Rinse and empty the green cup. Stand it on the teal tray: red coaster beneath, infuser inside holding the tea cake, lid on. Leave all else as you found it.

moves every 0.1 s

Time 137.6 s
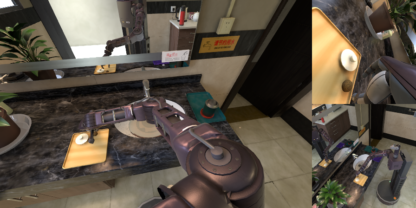C546 R412644340503594534401498514025t513514604i513565605m505537562r492534555l482533550e499587325 E456546

hold
hold
hold
hold
hold
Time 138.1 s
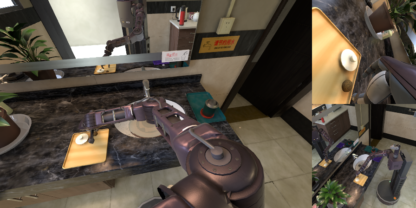C546 R412644340503594534401498514025t513514604i513565605m505537562r492534555l482533550e499587325 E456546

hold
hold
hold
hold
hold
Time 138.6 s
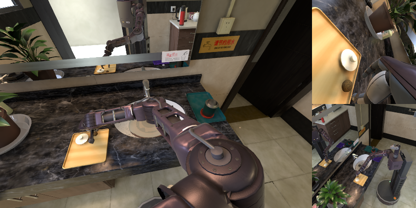C546 R412644340503594534401498514025t513514604i513565605m505537562r492534555l482533550e499587325 E456546

hold
hold
hold
hold
hold
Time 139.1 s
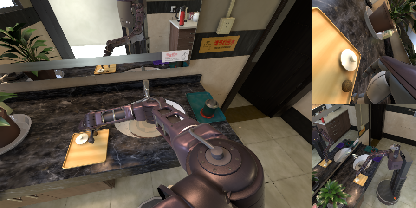C546 R412644340503594534401498514025t513514604i513565605m505537562r492534555l482533550e499587325 E456546

hold
R499507500
R499515500
R499519500
R499519499
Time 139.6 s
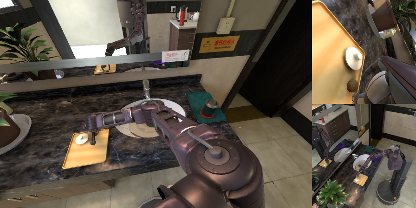C546 R411650341503594534401498514025t513514604i513565605m505537562r492534555l482533550e498589324 E456546

R500516499
R500512499
R500506499
hold
hold
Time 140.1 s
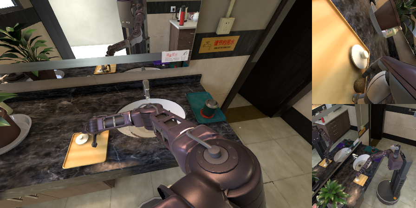C546 R411654341503594534401498514025t512513604i513565605m505537562r492534555l482533550e496592322 E456546

hold
Rt501500501
Rt501511501i500490500
Rt501512500i500488500
Rt501513500i500488500
